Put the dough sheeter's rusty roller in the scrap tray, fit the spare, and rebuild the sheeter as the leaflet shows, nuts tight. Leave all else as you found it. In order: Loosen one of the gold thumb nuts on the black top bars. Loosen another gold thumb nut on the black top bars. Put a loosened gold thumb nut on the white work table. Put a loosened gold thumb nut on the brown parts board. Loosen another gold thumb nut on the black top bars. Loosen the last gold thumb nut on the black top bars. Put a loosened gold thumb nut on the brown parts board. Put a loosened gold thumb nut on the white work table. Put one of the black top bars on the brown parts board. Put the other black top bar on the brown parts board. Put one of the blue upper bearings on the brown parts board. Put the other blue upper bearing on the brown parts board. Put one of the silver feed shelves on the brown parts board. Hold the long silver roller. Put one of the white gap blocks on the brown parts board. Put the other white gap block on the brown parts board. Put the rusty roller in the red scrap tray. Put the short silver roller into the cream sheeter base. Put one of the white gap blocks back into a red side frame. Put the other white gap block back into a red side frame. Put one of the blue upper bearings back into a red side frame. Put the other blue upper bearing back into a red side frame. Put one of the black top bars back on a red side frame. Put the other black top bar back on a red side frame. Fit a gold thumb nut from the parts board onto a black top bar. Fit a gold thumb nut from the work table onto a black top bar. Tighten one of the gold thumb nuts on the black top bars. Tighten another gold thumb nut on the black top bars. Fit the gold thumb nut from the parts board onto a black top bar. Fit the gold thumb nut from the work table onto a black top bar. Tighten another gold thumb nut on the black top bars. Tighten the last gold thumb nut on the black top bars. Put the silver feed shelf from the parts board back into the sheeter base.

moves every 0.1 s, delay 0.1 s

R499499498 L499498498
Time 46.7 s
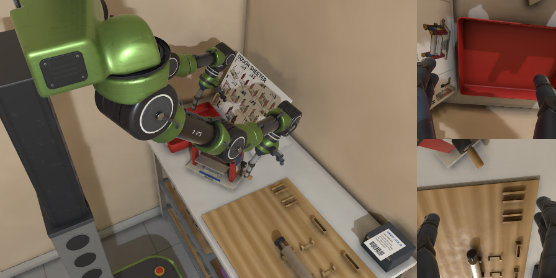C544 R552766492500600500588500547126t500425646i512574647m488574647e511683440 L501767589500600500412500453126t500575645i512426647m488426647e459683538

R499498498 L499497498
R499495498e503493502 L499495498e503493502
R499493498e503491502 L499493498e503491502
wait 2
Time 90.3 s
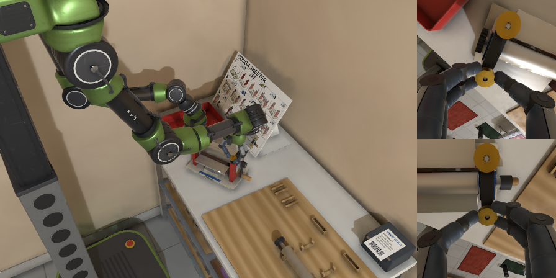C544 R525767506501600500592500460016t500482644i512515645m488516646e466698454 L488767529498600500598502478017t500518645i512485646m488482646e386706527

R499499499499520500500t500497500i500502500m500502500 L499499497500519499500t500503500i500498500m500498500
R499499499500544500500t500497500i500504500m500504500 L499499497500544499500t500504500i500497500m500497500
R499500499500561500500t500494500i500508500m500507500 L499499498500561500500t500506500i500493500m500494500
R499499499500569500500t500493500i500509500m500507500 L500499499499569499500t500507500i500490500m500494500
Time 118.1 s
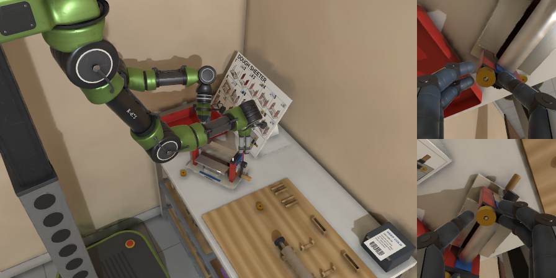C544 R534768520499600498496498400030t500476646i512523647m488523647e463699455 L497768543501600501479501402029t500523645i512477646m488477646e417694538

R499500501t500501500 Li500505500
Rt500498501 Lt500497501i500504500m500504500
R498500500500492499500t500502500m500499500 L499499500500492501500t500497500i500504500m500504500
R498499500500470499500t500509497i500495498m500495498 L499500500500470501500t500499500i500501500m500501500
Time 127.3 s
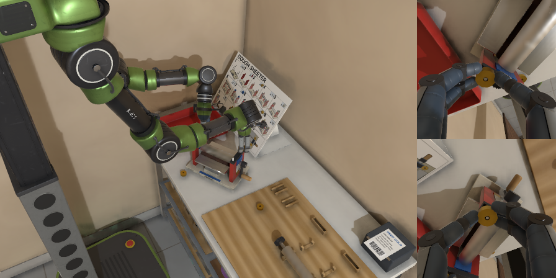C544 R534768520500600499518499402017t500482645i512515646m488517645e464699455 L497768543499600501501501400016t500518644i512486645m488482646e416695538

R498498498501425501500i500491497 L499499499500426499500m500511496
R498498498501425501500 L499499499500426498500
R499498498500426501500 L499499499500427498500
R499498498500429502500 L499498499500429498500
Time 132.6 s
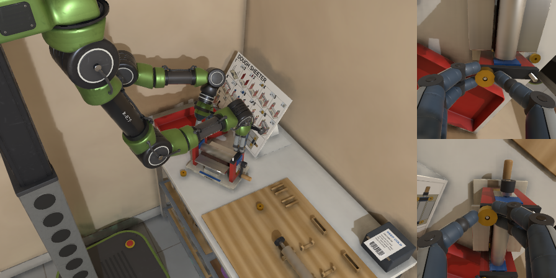C544 R534768520500600500459500409018t500482644i512515645m488517646e458701453 L496768543500600500443500418018t500518645i512484645m488482646e425690538

R498499500500459500500 L500499500500459499500t500490497
R498499500500440500500 L500499500500440499500m500509498
R498499500501430500500i500494499m500491497 L500499500500430500500t500489496i500505498m500509497
R498499500501426500500t500511496i500494498m500490497 L500499500499426500500t500488495i500506498m500510496
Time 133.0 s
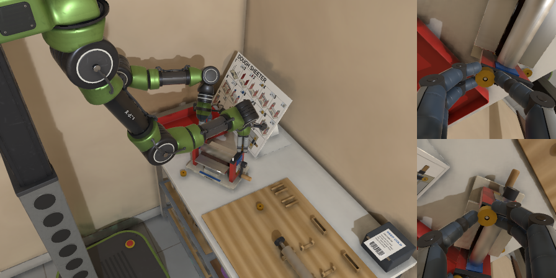C544 R534768520500600499501499400018t500481645i512515645m488517646e462700454 L497768543500600501484501401016t500518645i512485646m488483647e419693538

R498499499501425501500t500513495i500493497m500489496 L500499500499425499500t500487495m500511496
R498499499501425501500i500492497 L499499500500425499500t500486495i500507498
R498499498500426501500t500514495m500489496 L499498500500425499500
R498498498500427501500i500493498 L499499500500427499500
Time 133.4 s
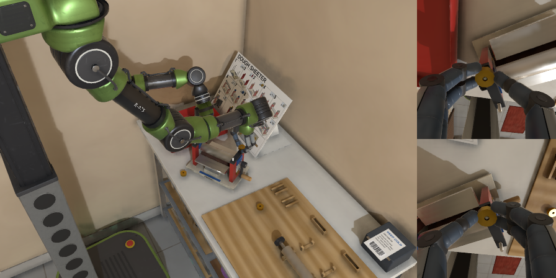C544 R534768520501600500574499433017t500481645i512514645m488516646e474693461 L497768543499600501561502421016t500517645i512485645m488483646e405700535

R498498498499429501500t500513495i500494498 L499499499500429498500t500487495
R498498497499444502500t500506498i500497499m500495498 L500499499500445498500t500494498i500503499m500505499
Rt500499500i500501500m500501500 L500499499500467498500t500501500i500499500m500499500
R499499498499498501500t500498500i500502500m500502500 L499499498500498498500t500502500i500498500m500498500
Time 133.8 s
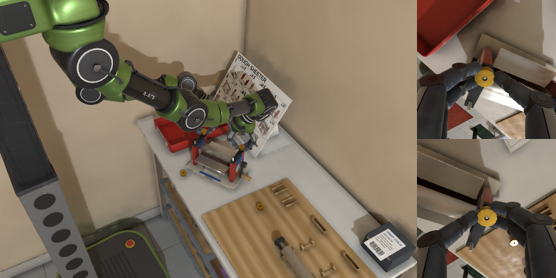C544 R534768520500600501600500499018t500481645i512514645m488517646e484682471 L497768544499600499598501481016t500517645i512485646m488482647e396703531

R499499498499528500500t500498500i500503500m500503500 L499499498501528499500t500503500i500498500m500498500
R499499498500551500500t500497500i500503500m500503500 L499499498501551500500t500504500i500496500m500497500
R499499498500564500500t500493500i500508500m500507500 L499499498500565500500t500507500i500492500m500493500
R498499499501571500500i500508500 L499499498499571499500t500507500i500491500
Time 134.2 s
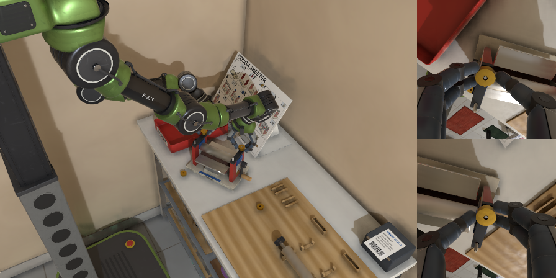C544 R534768520500600499595499470025t500477645i512518645m488520646e483684469 L497768543499600501589501454024t500521645i512481646m488479647e396703531

R498499500501573500500t500496500i500507501m500505500 L500498499499573499500i500494501
R498499501501574500500 L500498499499574499500
R498498501501574500500 L499498500499574500500
R498498501501574500500t500506500i500493500m500493500 L499498500499575500500t500493501i500507500m500506500
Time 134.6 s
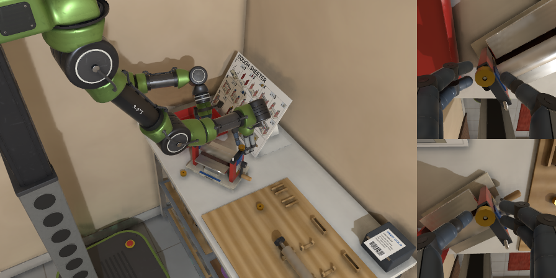C544 R534768520500600499545499410036t500472645i512525646m488526646e472694459 L497768543500600502529501404036t500527645i512474647m488474647e407699536

R499498500501574499500t500503500i500499500m500499500 L498498499499575501500t500490501i500510500
R499498500502563499500t500504499i500496499m500496499 L498498499499564501500t500493500i500505500
R499498501502541498500t500504500i500496500m500496500 L498498499499541502500t500495500i500505500m500506500
R499499501t500503501 Lt500497499i500501499m500501499
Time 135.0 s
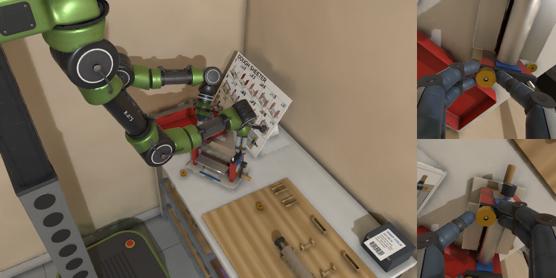C544 R534768520499600499470499405028t500477644i512522646m488522646e460700453 L497768543501600500453501412022t500520646i512481647m488479647e421692538

R499499501500506499500t500503501 L498499500500506501500t500493498i500505499m500504499
R499499501500490500500t500504500i500496500m500496500 L499499500500490500500t500489495i500507497m500507497
R498499500499467500500t500502500i500499500m500499500 L499499501500467500500t500489496i500507498
R498499499500447500500t500507498i500495499m500495499 L499499501500447500500t500489495i500507497m500508497
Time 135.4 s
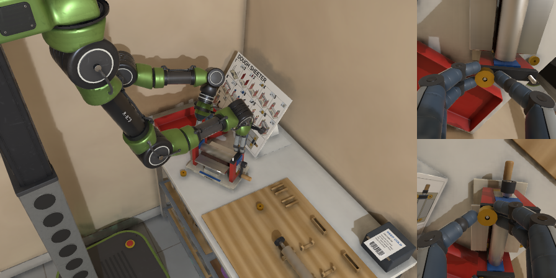C544 R534768520500600500466500406021t500480645i512517646m488518646e458701453 L497768543500600500449500414017t500517645i512484646m488481646e424690538

R498499500500434500500t500510496i500494498m500493498 L499499501500433500500t500488496i500507498m500509497
R498499500501428500500t500512495i500493497m500492497 L499498500500428500500t500486494i500508497m500510496
R498499500501426501500t500513495i500494498 L499498500500426499500m500510497
R498498499501426501500t500513495i500493498m500491497 L498498500499425499500
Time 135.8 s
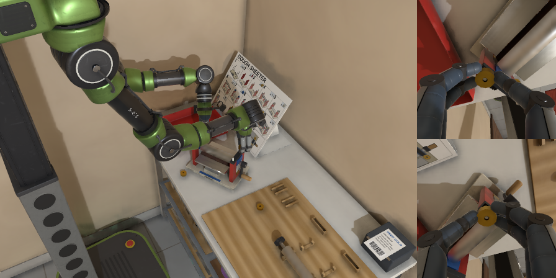C544 R534768520501600499535499406017t500481645i512514645m488516646e466698456 L497768543499600501517501401016t500517645i512485645m488482646e413696537

R498498499501426501500i500494498 L498498500499425499500t500487495
R498498498500427501500 L498498499499426499500
R498498498500429501500 L498498499500428498500
R498498498499437502500t500509497i500496499m500494498 L499498498500436498500t500491497i500505498m500507498
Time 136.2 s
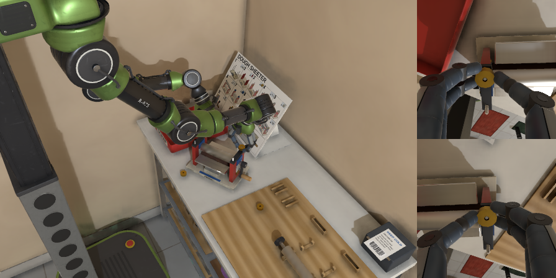C544 R534768520502600500592499461016t500481645i512513645m488516646e479689465 L497768544498600501583502445016t500517645i512485645m488482646e401702533

R498498498499457502500t500502500i500499500m500499500 L499498498500457497500t500498500i500501500m500502500
R498498498499484501500t500499500i500501500m500501500 L499498497500484498500t500501500i500499500m500499500
R499498498499517500500t500498500i500502500m500502500 L499499497500516499500t500502500i500498500m500498500
R499499498499542500500t500497500i500504500m500503500 L499499497500542500500t500503500i500496500m500497500
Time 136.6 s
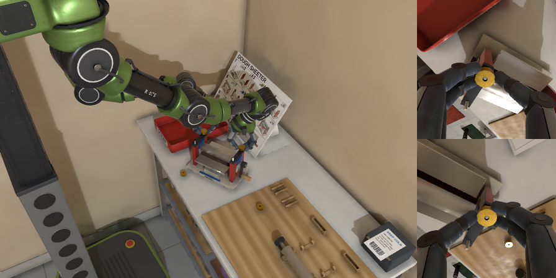C544 R534768520500600500600500502019t500480645i512515646m488518646e486680473 L497767544499600500599501484019t500519645i512484646m488481647e395704530

R499499498500560500500t500495500i500508500m500506500 L499499497500560500500t500505500i500494500m500494500
R499499499500568500500t500492500i500511500m500507500 L499499498499569499500t500508500i500491500
R498499500501572500500t500492500i500508501m500506500 L500498499498573499500t500506500m500496500
R498498500501574500500t500497500 L500498500498574499500i500496501
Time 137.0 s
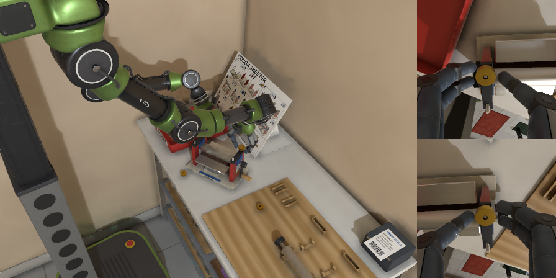C544 R534768520501600499582499442033t500473645i512523646m488524646e479688465 L496768543499600501570502429032t500526645i512476646m488476646e400702533

R498499500501574500500 L500498500498574499500
R498498500501574500500t500504500i500497500m500496500 L500498500499574500500t500496500i500503500m500504500
R498499500501574500500t500511500i500490500m500490500 L499498499499574500500t500489500i500511500m500507500
R499498500502570499500t500509500i500493500m500494500 L499498499499570501500t500499500i500502500m500501500
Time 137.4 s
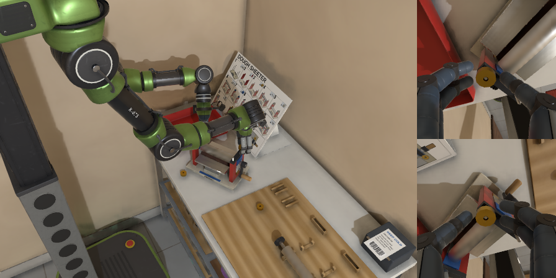C544 R534768520499600498513498401034t500473645i512524646m488524646e467697456 L497768543501600501496501400032t500526645i512475646m488476647e413697537

R499498501502551498500t500504499i500497499 L498498499499551501500t500494498i500505499m500505499
Rt500508497i500494498m500495498 Lt500499500i500504500m500505500
R499499500501510499500t500513495i500490497m500491497 L498499499500510501500t500501500m500504500
R499499500500498500500t500513495m500491497 L499499500500498500500t500502501i500501501m500501501
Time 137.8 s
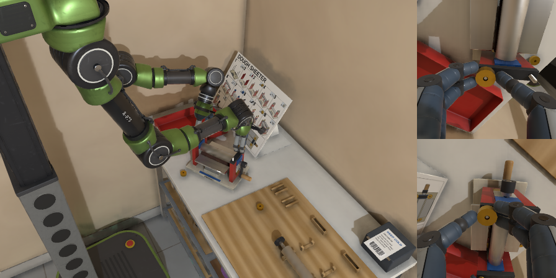C544 R534767520500600500461500408020t500480644i512517645m488517645e458701453 L496767543500600500445500416021t500520645i512482646m488481646e424690538

R499499499500477500500i500491497m500491497 L499499500500476500500t500495499i500502499m500503499
R498499499500454500500t500512495 L499499500500454500500t500489496i500506497m500507497
R498499499500437500500t500512496 L499499499500437500500t500484494i500511496m500511496
R498499499501429500500m500492498 L499499499500430500500t500487495i500508497m500509497
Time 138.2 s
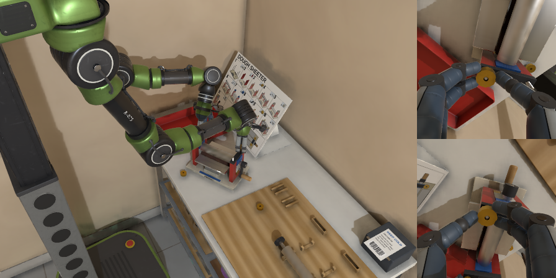C544 R534768520500600499487499401018t500481644i512516645m488515645e460700453 L497768543500600501471501404018t500519644i512484646m488483646e421692538

R498499499501426500500m500493498 L500498499500427499500t500487495i500508497m500509497
R499498499501426501500 L500498499499426499500
R499498499501425501500 L500498499499426499500i500508497
R498498499500426501500 L500498500500426499500m500510497
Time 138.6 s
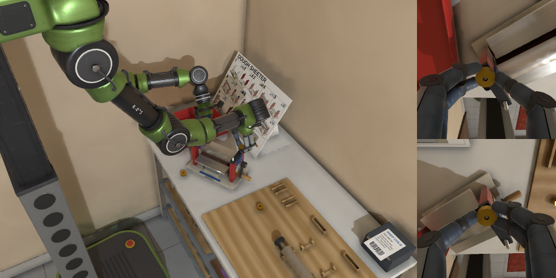C544 R534768520501600499563499422017t500481644i512515645m488515645e471695459 L497768543499600501548501412016t500518644i512485645m488484646e407699536

R498498498500427501500 L500498499500428499500
R498498498500431502500t500511496i500494498m500494498 L500498499500431498500t500489497i500507498m500508498
R498498498500448502500t500505498i500497499m500498499 L500498499500449497500t500496499i500503499m500503499
R499498498499471502500t500499500i500501500m500501500 L500498498500472497500t500501500i500499500m500499500
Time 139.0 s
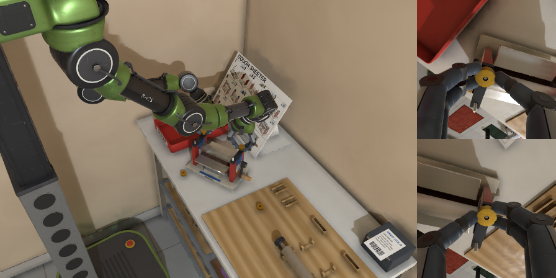C544 R534768520501600500599499489017t500481644i512515645m488515645e483684469 L497768543498600500596502472016t500518644i512485646m488484646e397703532

R499498498499504501500t500498500i500502500m500502500 L500498498500505498500t500502500i500498500m500498500
R499499499499533500500t500497500i500503500m500503500 L500499498501533499500t500503500i500497500m500497500
R499499499500555500500t500496500i500504500m500504500 L499499498501554500500t500504500i500496500m500496500
R498499499501566500500t500494501i500507501m500508501 L499499498500566500500t500505500i500492500m500493500
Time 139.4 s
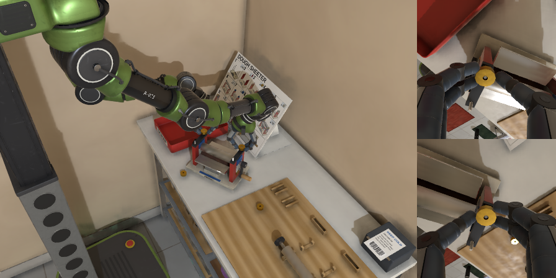C544 R534768520500600499599499484023t500477644i512518645m488518645e485682471 L497767543499600500594501467022t500521644i512482646m488481646e395704531

R498499499501571500500t500494501i500507501 L500499498499572499500t500505500m500494500
R498499500501573500500t500497501i500506501m500506501 L500498499499574499500t500504501
R498498500501574500500 L500498500499574499500i500497501
R498498500501574500500i500500501m500500501 L499498500499574500500t500501501i500500501m500501500
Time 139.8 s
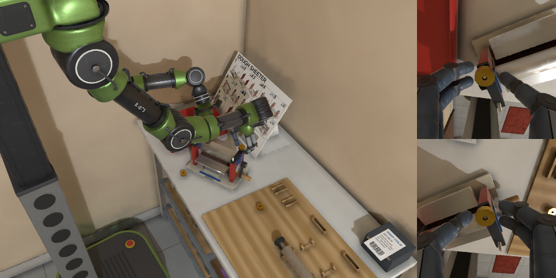C544 R534768520501600499559499419036t500472645i512525646m488525646e475692461 L497768543500600501544501410034t500526645i512475646m488475646e404701535

R498498500501574500500t500509500i500492500m500492500 L499498500499574501500t500492500i500509500m500509500
R499499500501574499500t500502500i500499500m500499500 L498498499499574501500t500498500i500502500m500502500
R499498501502560499500t500508498i500495498m500494498 L498498499499560501500t500492498i500506499m500505499
R499498502502537498500t500501500i500495500m500495500 L498498499499538501500t500495500i500505500m500505500
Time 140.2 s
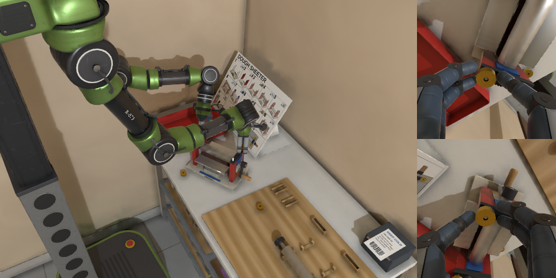C544 R534768520499600498481498402029t500476645i512522647m488522647e462700454 L497768543501600501464501407027t500523645i512479647m488479646e418694538

Rt500499500i500496500m500496500 Lt500496500i500505500m500504500
R499499500501506499500i500497501m500497501 Lt500502501m500504501
R499499500t500503500i500499500m500499500 Lt500496499i500502499m500503499
Rt500509498i500496499m500494498 Lt500490496i500506497m500507497
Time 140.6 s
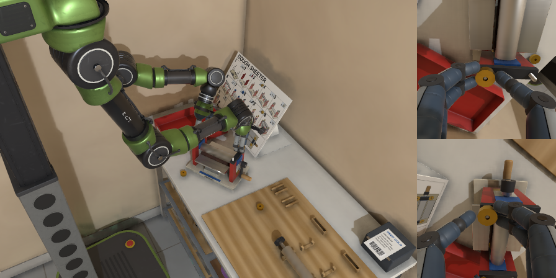C544 R534767520500600501459500409025t500477645i512518646m488519647e458701452 L497767543500600500444500417021t500520645i512483647m488482647e424690538

Rt500515495i500492497m500490496 Lt500486494i500509496m500510495
Rt500513495i500491496m500489496 Lm500510496
Rt500508497i500494498m500491497 Lt500491498i500506499m500508498
R498499500499486500500i500495499 L499498500500486500500t500492498
R498499499499463500500 L499499500500464500500
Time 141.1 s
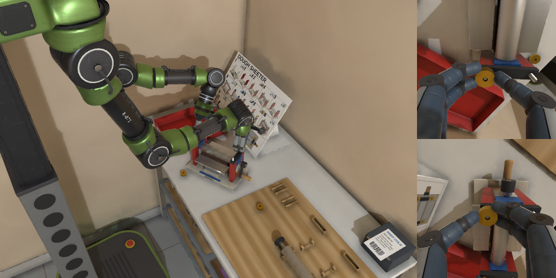C544 R534767520500600501459501409017t500482644i512515645m488518646e457701452 L497767543500600500444500417017t500518644i512485645m488482646e424690538

R498499499499443500500t500508498 L499499500500443500500t500491497
R498499499500431500500 L499499500500431500500t500490496m500509497
R498499500501427501500t500510497i500495498 L499499500500427500500t500489496i500506498m500510497
R498499500501425501500t500513496i500494498m500491497 L499499499499425499500t500487495i500507497m500511496
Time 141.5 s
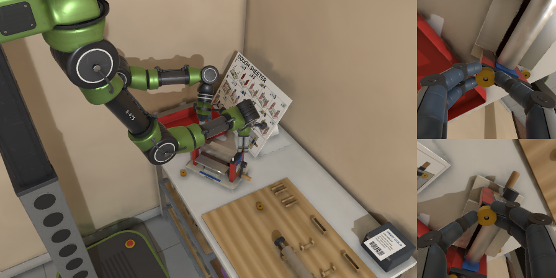C544 R534767520501600498507498400017t500481645i512514646m488516646e464699455 L497767543500600501490501401017t500518645i512485646m488482646e416695538

R498499499501425501500t500514495i500493497m500490497 L499499499499425499500i500508497
R498499498501425501500 L499499499499425499500t500487495
R498499498500426502500 L499499499500426499500m500512496
R498499498500428502500t500513495 L499499499500428498500
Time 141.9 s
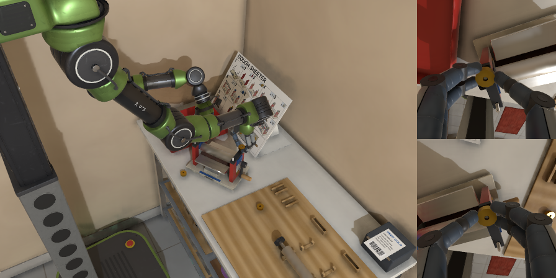C544 R534767520502600500578499437017t500482644i512514645m488516646e476691463 L497767543498600501566502425016t500518645i512486646m488483646e403701534

R498499497499440502500t500507498i500497499m500494499 L500499498500440498500t500493497i500504498m500506498
R498499497499461501500t500501500i500499500m500499500 L500499498500462498500t500499500i500501500m500501500
R499499498499491501500t500499500i500501500m500501500 L500499498500491498500t500501500i500499500m500499500
R499499498499522500500t500497500i500502500m500503500 L499499497501523499500t500503500i500498500m500498500
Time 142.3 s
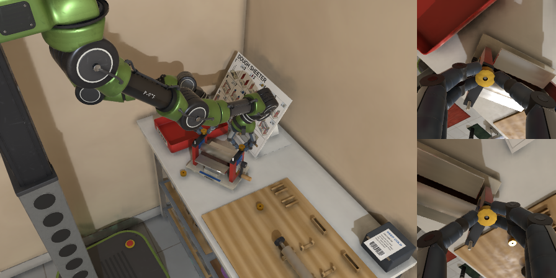C544 R534767520500600500600500501018t500481645i512514646m488517647e485681472 L497767544499600499599501484017t500518645i512485646m488482647e395704531

R499500498500547500500t500496500i500504500m500504500 L499499497501547499500t500504500i500496500m500497500
R499499498500562500500t500493500i500510500m500508500 L499499497500563500500t500507500i500491500m500493500
R499499499501570500500i500511501 L500499498499570499500t500508500i500490500
R498498500501573500500i500508501 L501498499499573499500t500505501
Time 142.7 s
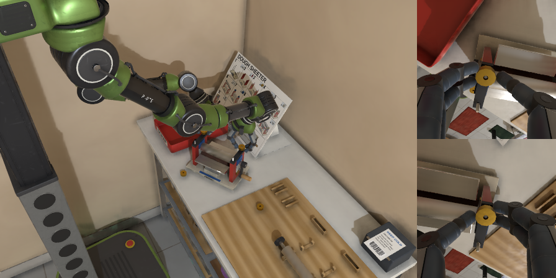C544 R534768520501600499594499465027t500476645i512519646m488521647e482686467 L496767543499600501586502449026t500523645i512480646m488478647e398703532

R498499500501574500500 L500499500499574499500i500497501
R498498501501574500500 L499498500499574500500
R498498501501574500500t500505501i500494500m500494500 L499498500499574500500t500494500i500505500m500505500
R499498501501574499500t500506501i500496500m500496500 L499498499499574501500t500489500i500511500
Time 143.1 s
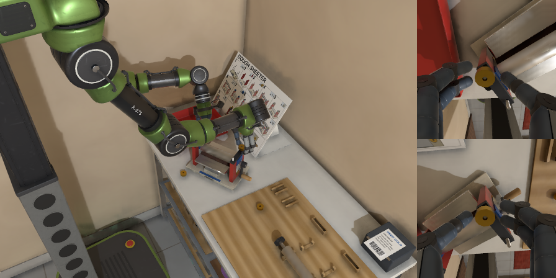C544 R534768520500600499539499408037t500472645i512526647m488526647e469696458 L497768543500600501523501403037t500528646i512473647m488474647e410698537

R499498501502567499500t500504499i500496499m500496499 L498498499499568501500t500494500i500506500m500505500
R500498501502546498500t500504500i500496500m500496500 L498498499499546501500t500494500i500505500m500505500
R499499501t500505500i500495500m500495500 Lt500499500i500504500m500505500
R499499500501508499500t500504501 Lt500497499i500502500m500501500
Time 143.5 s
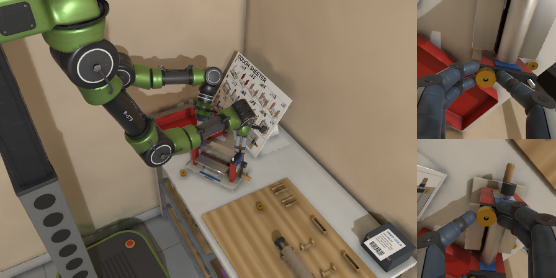C544 R534767520499600500467499406026t500478645i512521646m488521646e459701453 L497767543501600500451501413023t500520646i512481647m488479647e423691538

R498499500500494500500t500501500i500499500m500499500 L499499500500494501500t500493497i500504498m500503498
R498500500499472500500t500505498i500497499m500496499 L499499500500472500500t500490496i500505497m500505497
R498500500499450500500t500511495i500493497m500492497 L500499500500450500500t500494497i500503498m500504498
R498499500500435500500t500514494i500491496m500490496 L500499500500436500500t500493498i500504499m500505499
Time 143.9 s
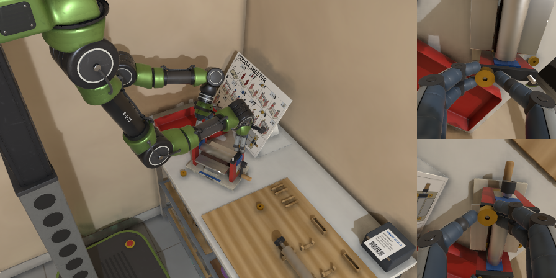C544 R534767520500600500468500405021t500480646i512518646m488518646e459701453 L496767543500600500452500412018t500518645i512484646m488482646e423691538

R498499499501429500500 L500498500500429500500t500491497i500505499m500505499
R498498499501426501500t500514495i500493498m500491497 L499498500500426499500t500489496i500506498m500507498
R498498499501426501500 L499498500500425499500t500487496i500507498m500508498
R499498498501426501500 L499498500500425499500t500486495i500508497m500509497
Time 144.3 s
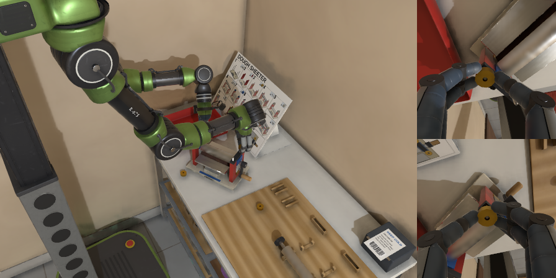C544 R534768520501600499540499408016t500482644i512515645m488516645e469696458 L497767543499600501523501403017t500518645i512485646m488482646e410698537

R499498498501426501500 L499498500499426499500
R499498498500428501500 L499499499500428498500
R499498498499434502500t500511496i500495498m500494498 L499499499500434498500t500490496i500506498m500506498
R499498498499453502500t500504499i500499500m500498500 L500498499500453497500t500497499i500502499m500502499
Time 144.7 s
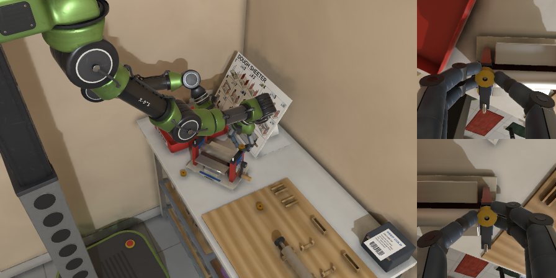C544 R534768520501600501594499466016t500482645i512514645m488515645e481687467 L497767543498600500587502450016t500517645i512485646m488483646e399703532

R499498498499477501500t500499500i500501500m500501500 L500498498500478498500t500501500i500499500m500499500
R499498498499510500500t500498500i500502500m500502500 L499499498500511499500t500502500i500498500m500498500
R499499498499538500500t500497500i500503500m500504500 L499499497500538500500t500503500i500497500m500497500
R499499498500558500500t500496500i500505500m500504500 L499499498500557500500t500504500i500496500m500496500
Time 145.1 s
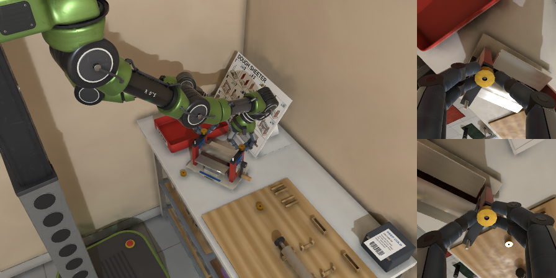C544 R534767520500600500600500500020t500479645i512515645m488517646e486680472 L497767543499600500598501483020t500519645i512483646m488481646e395704530

R499499499501567500500t500494500i500510501m500507500 L499499498500567499500t500507500i500491500m500494500
R498498500501571500500t500493500m500507501 L500498499499572499500m500495500
R498498500501573500500t500497500i500506501 L500498499499574499500
R498498500501574500500 L500498499498574499500t500502500
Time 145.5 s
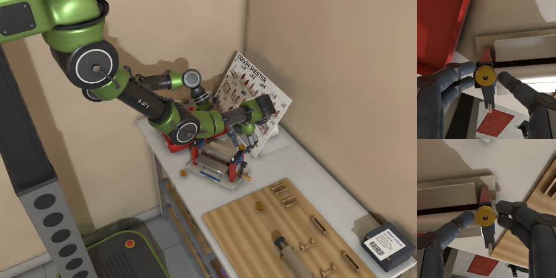C544 R534767520501600499578499438033t500473645i512523646m488523646e477690463 L496767543499600501566502425032t500525645i512476646m488476646e402701534

R498499500501575500500t500502500i500499500m500498500 L499498499498574500500t500498501i500501501m500502501
R498499500501574500500t500510500i500490500m500495500 L499498500499574500500t500490501i500510501m500510501
R499499500501573499500t500511500 L498498500499573501500t500497499i500501500m500502500
R499498501502555499500t500504500i500496500m500495500 L498498499499556501500t500498500i500501500m500502500
